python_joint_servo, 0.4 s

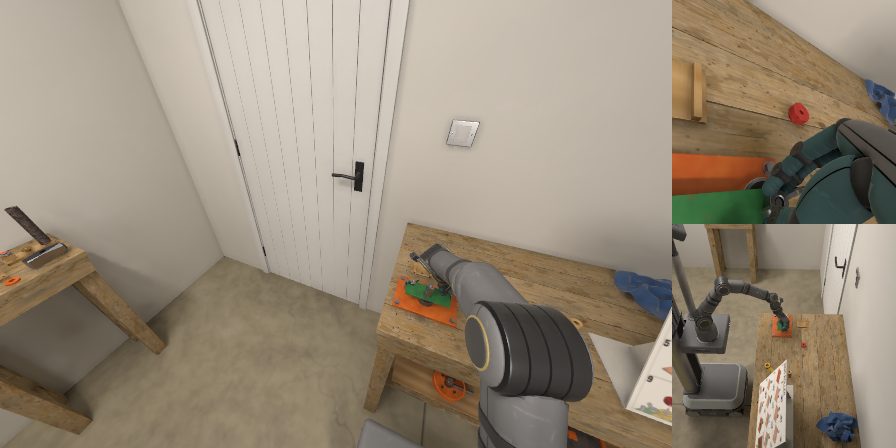R joints -22 29 -8 96 -41 44 88, 557 52 55, -1 0 -100, 71 -71 -1, 7, tips 6 28 103, 19 44 103, 7 53 104. Torso joints 476. Base. Camera 20 194 642, 74 31 -60, 39 -92 0
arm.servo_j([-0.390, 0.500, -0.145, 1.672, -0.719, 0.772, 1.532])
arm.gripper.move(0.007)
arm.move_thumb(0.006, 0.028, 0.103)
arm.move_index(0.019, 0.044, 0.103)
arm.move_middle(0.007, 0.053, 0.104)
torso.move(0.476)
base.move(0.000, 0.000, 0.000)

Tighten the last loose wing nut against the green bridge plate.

arm.servo_j([-0.444, 0.665, -0.196, 1.416, -0.584, 1.127, 1.814])
arm.gripper.move(0.000)
arm.move_thumb(0.020, 0.047, 0.096)
arm.move_index(0.019, 0.043, 0.103)
arm.move_middle(0.005, 0.042, 0.100)
